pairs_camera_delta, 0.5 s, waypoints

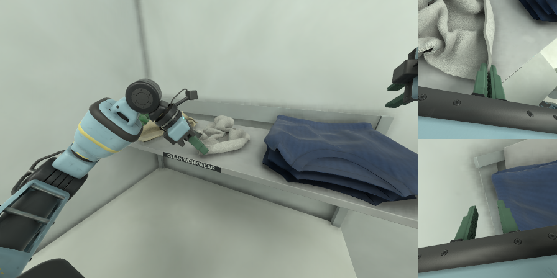R 457 -107 369, 38 20 90, -25 96 -11, 35. L -16 30 444, 63 63 46, 27 38 -88, 3. Base. Head 26 23. Camera 1444, 0 -92 -39

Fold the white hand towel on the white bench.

L: position x=+2 y=-22 z=-7 rotation rx=+0.6 ry=-0.2 rz=-0.1 grip=-3 | base forward=+0 left=+0 turn_left=+0.0 | head pan=-0.1 tilt=+0.0
